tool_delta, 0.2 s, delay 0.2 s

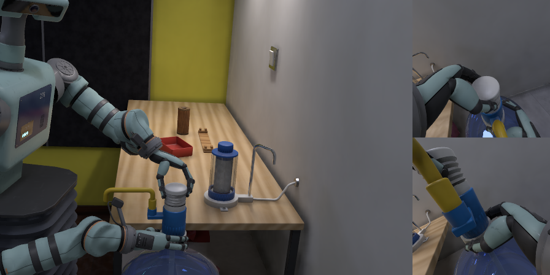R -45 583 989, 45 34 83, 88 0 -48, 58, tips 13 6 105, 17 77 107, 3 77 106. L -41 469 995, 15 85 -50, -96 0 -27, 42, tips 15 -10 105, 18 -65 105, 4 -65 104. Base. Camera 640, 2 31 95, 100 -7 0

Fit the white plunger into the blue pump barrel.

R500502499500500500485t503548485i499476499m501477496 L502500497500499499485t501457484i499529491m500516496 B500500500
